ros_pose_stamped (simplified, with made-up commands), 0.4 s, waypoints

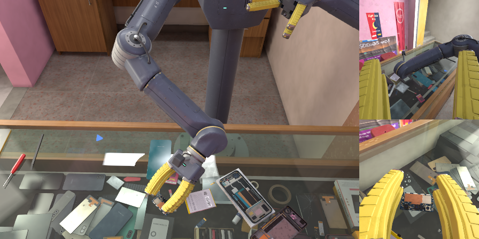R 782 -423 47, 49 -72 -49, -83 -56 0, 52. L 471 -66 412, 51 -86 -7, -83 -52 19, 110. Camera 1161 -427 798, -67 11 -74, 16 99 0
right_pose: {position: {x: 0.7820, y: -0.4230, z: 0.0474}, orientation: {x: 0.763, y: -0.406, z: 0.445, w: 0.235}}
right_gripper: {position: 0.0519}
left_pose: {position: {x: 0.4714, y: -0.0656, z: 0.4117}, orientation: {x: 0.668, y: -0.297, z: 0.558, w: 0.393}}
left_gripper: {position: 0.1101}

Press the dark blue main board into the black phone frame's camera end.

right_pose: {position: {x: 0.7824, y: -0.4228, z: 0.0406}, orientation: {x: 0.763, y: -0.407, z: 0.444, w: 0.236}}
right_gripper: {position: 0.0511}
left_pose: {position: {x: 0.4713, y: -0.0657, z: 0.4117}, orientation: {x: 0.668, y: -0.297, z: 0.557, w: 0.393}}
